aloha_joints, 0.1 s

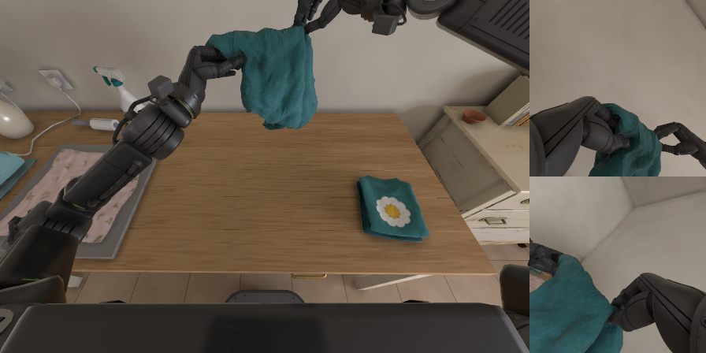R joints 110 51 -91 99 123 -26 -18, 573 -67 1272, 35 55 -76, 41 64 65, 0, tips 11 30 105, 18 43 106, 2 42 107, -10 38 103, -24 40 92. L joints 44 43 -39 133 1 -40 135, 513 53 1244, 39 -92 6, -87 -39 -31, 0, tips 13 -29 106, 18 -42 105, 3 -41 107, -10 -38 102, -23 -39 92. Torso joints 743. Base. Head 0 54. Camera 127 0 1403, 58 0 -81, 0 -100 0
[0.762, 0.753, -0.683, 2.317, 0.018, -0.693, 2.348, 0.00, 0.013, -0.029, 0.106, 0.018, -0.042, 0.105, 0.003, -0.041, 0.107, -0.010, -0.038, 0.102, -0.023, -0.039, 0.092, 1.917, 0.884, -1.588, 1.723, 2.145, -0.455, -0.319, 0.00, 0.011, 0.030, 0.105, 0.018, 0.043, 0.106, 0.002, 0.042, 0.107, -0.010, 0.038, 0.103, -0.024, 0.040, 0.092, 0.743, 0.000, 0.000, 0.000, -0.001, 0.950]

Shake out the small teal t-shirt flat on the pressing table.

[0.950, 0.884, -0.792, 2.274, 0.181, -0.579, 2.229, 0.00, 0.019, -0.070, 0.083, 0.015, -0.020, 0.094, 0.005, -0.027, 0.099, -0.010, -0.038, 0.102, -0.023, -0.039, 0.092, 1.912, 0.895, -1.588, 1.734, 2.144, -0.452, -0.322, 0.00, 0.018, 0.068, 0.083, 0.015, 0.021, 0.094, 0.005, 0.028, 0.099, -0.010, 0.039, 0.103, -0.023, 0.040, 0.092, 0.744, 0.000, 0.000, 0.000, -0.002, 0.949]
